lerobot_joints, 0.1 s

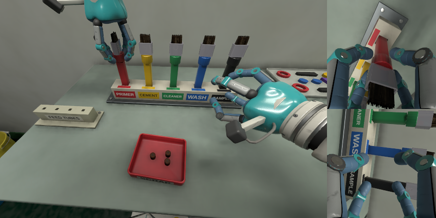R joints 30 45 -74 127 -32 -50 123, 397 -68 107, 79 56 -26, 55 -45 70, 50, tips 0 -32 123, 32 0 123, 0 31 123, -31 0 124. L joints 82 55 -85 105 -90 76 149, 442 203 141, 0 1 -100, 14 99 1, 35, tips 0 24 123, 24 0 123, 0 -25 123, -25 0 123. Torso joints 524. Base. Head 12 46. Camera 155 17 269, 68 15 -72, 22 -98 0
{"right_j1.pos": 30.0, "right_j2.pos": 45.3, "right_j3.pos": -74.0, "right_j4.pos": 127.5, "right_j5.pos": -32.5, "right_j6.pos": -49.9, "right_j7.pos": 123.0, "right_grip.pos": 39, "right_thumb_x.pos": 0.0, "right_thumb_y.pos": -31.5, "right_thumb_z.pos": 123.0, "right_index_x.pos": 31.5, "right_index_y.pos": 0.0, "right_index_z.pos": 123.3, "right_middle_x.pos": 0.0, "right_middle_y.pos": 31.5, "right_middle_z.pos": 123.2, "right_ring_x.pos": -31.4, "right_ring_y.pos": 0.0, "right_ring_z.pos": 123.6, "left_j1.pos": 82.3, "left_j2.pos": 54.7, "left_j3.pos": -84.9, "left_j4.pos": 105.3, "left_j5.pos": -89.6, "left_j6.pos": 76.4, "left_j7.pos": 148.7, "left_grip.pos": 28, "left_thumb_x.pos": 0.0, "left_thumb_y.pos": 24.2, "left_thumb_z.pos": 122.9, "left_index_x.pos": 24.1, "left_index_y.pos": 0.0, "left_index_z.pos": 122.7, "left_middle_x.pos": 0.0, "left_middle_y.pos": -24.6, "left_middle_z.pos": 122.5, "left_ring_x.pos": -24.6, "left_ring_y.pos": 0.0, "left_ring_z.pos": 122.9, "t1.pos": 524.2, "forward.pos": 0.0, "left.pos": 0.0, "turn_left.pos": 0.0, "pan.pos": 12.5, "tilt.pos": 46.0}

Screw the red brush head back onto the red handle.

{"right_j1.pos": 30.0, "right_j2.pos": 45.3, "right_j3.pos": -74.0, "right_j4.pos": 127.5, "right_j5.pos": -32.5, "right_j6.pos": -49.9, "right_j7.pos": 123.0, "right_grip.pos": 39, "right_thumb_x.pos": 0.0, "right_thumb_y.pos": -31.4, "right_thumb_z.pos": 123.1, "right_index_x.pos": 32.5, "right_index_y.pos": 0.0, "right_index_z.pos": 123.3, "right_middle_x.pos": 0.0, "right_middle_y.pos": 31.4, "right_middle_z.pos": 123.2, "right_ring_x.pos": -31.3, "right_ring_y.pos": 0.0, "right_ring_z.pos": 123.6, "left_j1.pos": 82.3, "left_j2.pos": 54.6, "left_j3.pos": -84.9, "left_j4.pos": 105.2, "left_j5.pos": -89.6, "left_j6.pos": 76.4, "left_j7.pos": 148.2, "left_grip.pos": 25, "left_thumb_x.pos": 0.0, "left_thumb_y.pos": 20.2, "left_thumb_z.pos": 122.9, "left_index_x.pos": 21.1, "left_index_y.pos": 0.0, "left_index_z.pos": 122.7, "left_middle_x.pos": 0.0, "left_middle_y.pos": -21.6, "left_middle_z.pos": 122.5, "left_ring_x.pos": -20.6, "left_ring_y.pos": 0.0, "left_ring_z.pos": 122.9, "t1.pos": 524.2, "forward.pos": 0.0, "left.pos": 0.0, "turn_left.pos": 0.0, "pan.pos": 12.4, "tilt.pos": 45.9}
